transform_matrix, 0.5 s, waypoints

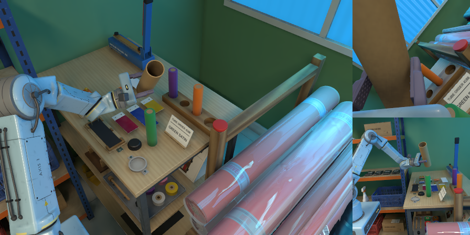R 562 269 306, 89 -44 14, -28 -75 -60, 54. Base. Camera 125 -365 917, 47 54 -69, 75 -66 0
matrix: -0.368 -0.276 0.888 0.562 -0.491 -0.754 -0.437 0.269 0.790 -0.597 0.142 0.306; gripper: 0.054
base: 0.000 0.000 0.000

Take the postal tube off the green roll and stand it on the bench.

matrix: -0.429 -0.200 0.881 0.563 -0.741 -0.479 -0.470 0.265 0.516 -0.855 0.057 0.293; gripper: 0.045
